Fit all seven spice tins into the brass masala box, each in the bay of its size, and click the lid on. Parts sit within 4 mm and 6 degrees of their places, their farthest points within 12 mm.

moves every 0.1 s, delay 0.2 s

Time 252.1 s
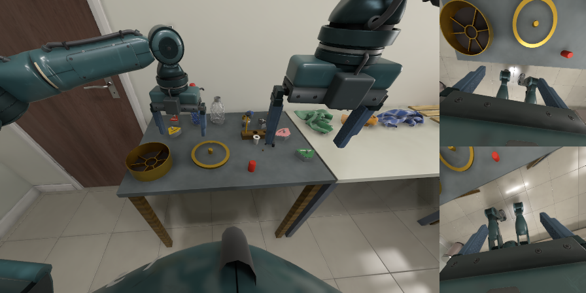C542 R532546297500600499600500491110e603502271 L470571335500600500600500491110e404526301

hold
B504502502
B513506506
B525512511
B537519517
B546524521
B552527524
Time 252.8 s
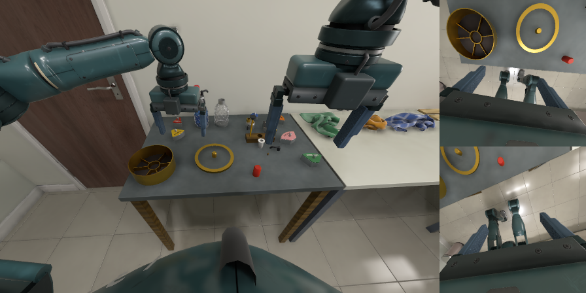C542 R532546297499600500600501491110e604502268 L470570335500600500600500491110e405526300

B555528525
B554528525
B551526524
B544522521
B534517516
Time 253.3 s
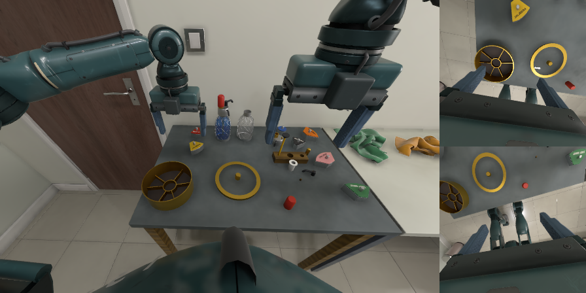C543 R532547297500600499600500491110e605502266 L470571335500600500600500491110e406526298

B523512511
B511506505
hold
hold
hold
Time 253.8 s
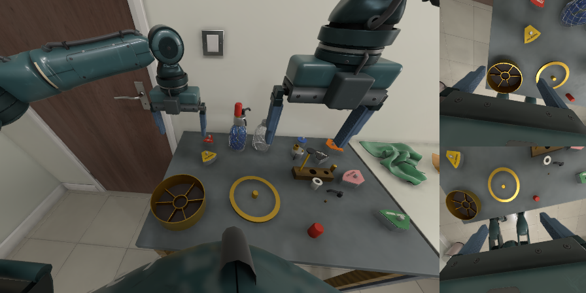C543 R532547297500600499600500491110e603502270 L470571334500600500600500491110e404526300

hold
hold
hold
R504502500501505500460 L501503503500501500460
R509505500502510499460 L503508506500502500460
R517510499503514499460 L506515511500502500460
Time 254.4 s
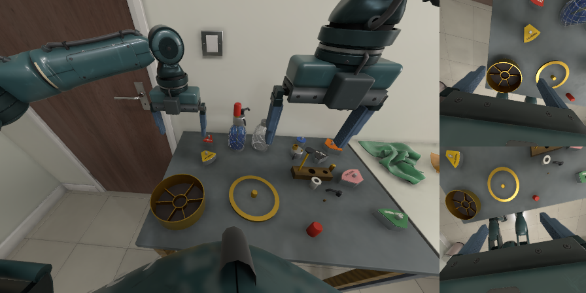C542 R532546297500600499600500491110e603502271 L470571335500600500600500491110e404526301

R525515499504517499460 L509521516500503500460
R534520499504519499460 L512529523500503500460
R540523498504520499460e529518473 L515536528500503500460
R544525498504519499460e529521469 L516540530500503500460
R545525498504519498462 L516539530501504500464
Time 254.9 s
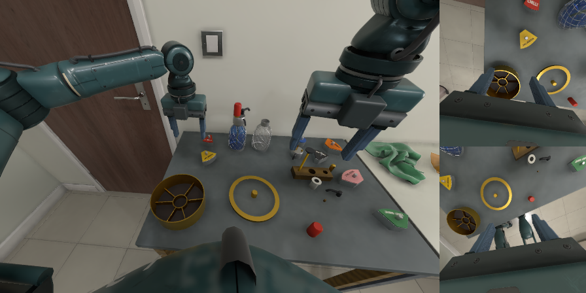C542 R543553296502600505594500465073e612507264 L474580342500600500599500487071e409530304

R545526498504519497500 L513537526501504500500
R545526498503519497500 L511533521500503500500
R544525497503519497500 L507528514500503500500
R545525497503519497500 L504523508501503500500
R545525498503519496500 L502516504501503500500
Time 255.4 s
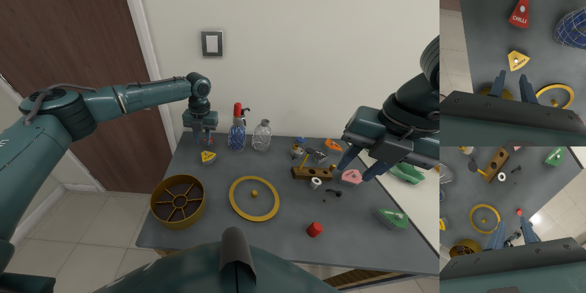C542 R567567295508599510576501435028e625521247 L481600356500600499598500481026e423541309

R545526498502519496500 L501510502
R544526498502519496500 L500505501
R544526498502519496500
R545525498502519496500 L500500500
R545526498502519496500
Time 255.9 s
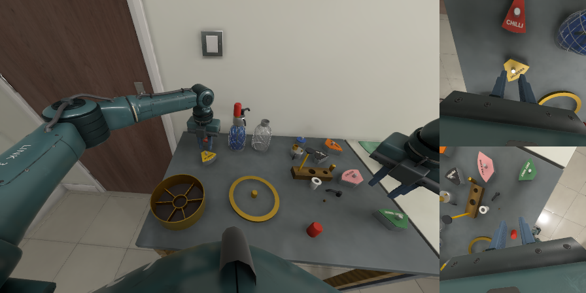C542 R592581294518598510548500412026e631535231 L483608358500600500597500477026e426545310

R544526498501519495500
R542527498501519495500
R538526498501519496500
R532525498500519496500
R524522499500519495500
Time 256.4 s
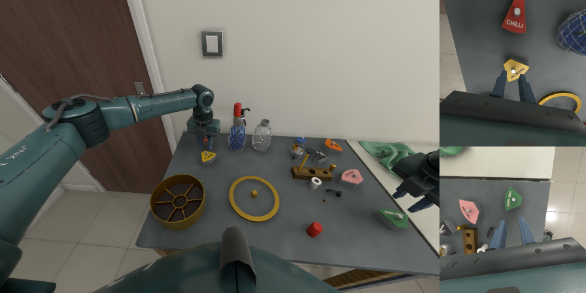C542 R616595293529596504514500401026e631542221 L483608358500600500597500477026e426545310

R516519500500518495500
R509513500500514497500
R503508500500510498500
R500504500
R500502500500502499500
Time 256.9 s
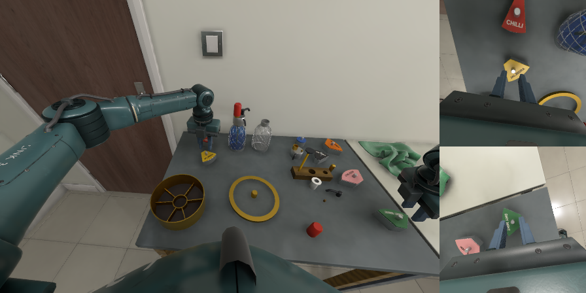C542 R627606292535593494482500402026e631541225 L483608358500600500597500477026e426545310

hold
hold
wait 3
R499505502
R498511503
R499516503
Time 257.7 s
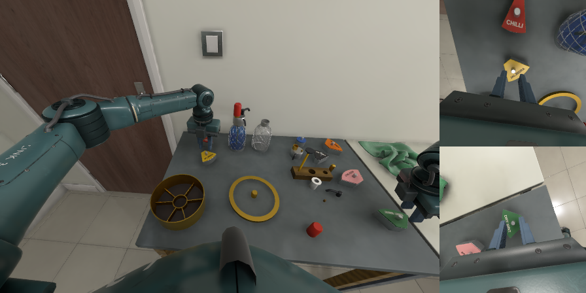C542 R628607292536593492477500403026e632541226 L483608358500600500597500477026e426545310

R499517502
R499514501
R500511500
hold
R500502500
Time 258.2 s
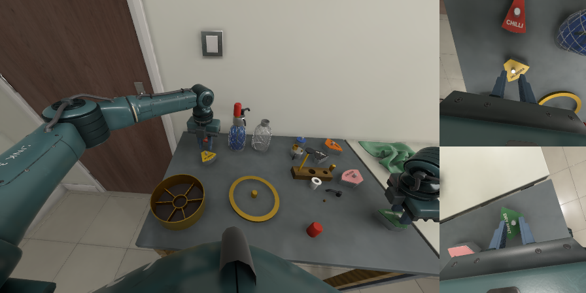C542 R627615293536593492477500403026e631541229 L483608358500600500597500477026e426545310

hold
R500500500500500500474
hold
hold
hold
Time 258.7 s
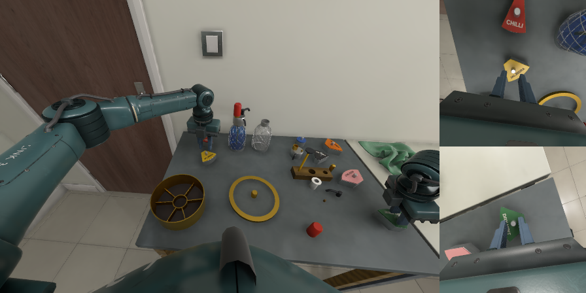C542 R627616293536593492477500403019e631541230 L483608358500600500597500477026e426545310

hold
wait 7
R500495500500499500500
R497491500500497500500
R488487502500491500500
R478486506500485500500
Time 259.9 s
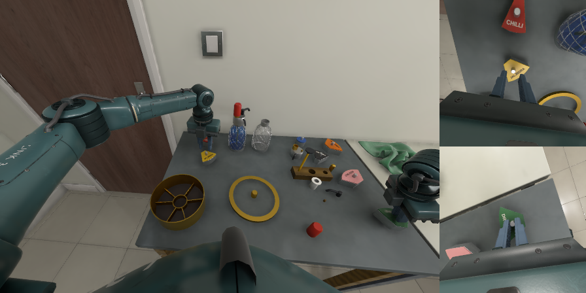C542 R627615293536593492478500402010e631541230 L483608358500600500597500477026e426545310

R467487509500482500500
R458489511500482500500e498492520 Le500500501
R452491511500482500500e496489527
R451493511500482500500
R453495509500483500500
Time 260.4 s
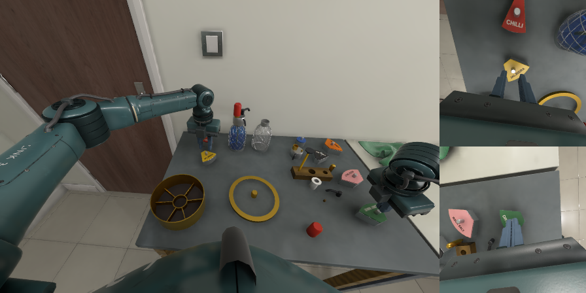C542 R611608297537593503506500400000e631539233 L483608358500600500597500477026e426545310

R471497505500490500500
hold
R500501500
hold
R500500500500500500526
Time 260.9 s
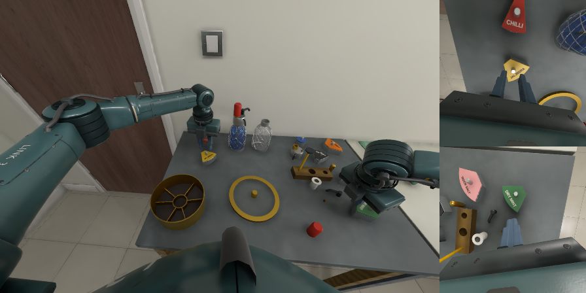C542 R595607300536593510525500403000e629536245 L483608358500600500597500477026e426545310

R503499500500497501500
R507499500499494502500
R513498500498491504500
R520496500498489505500
R525495500498488506500
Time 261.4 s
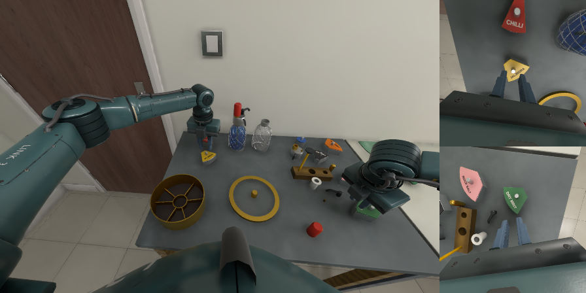C542 R597606300534594511531500405022e629536242 L483608358500600500597500477026e426545310

R526496500498488505500
R522501500497487505500
R516505501497487505500
R509507501498490504500
R503507500499493502500
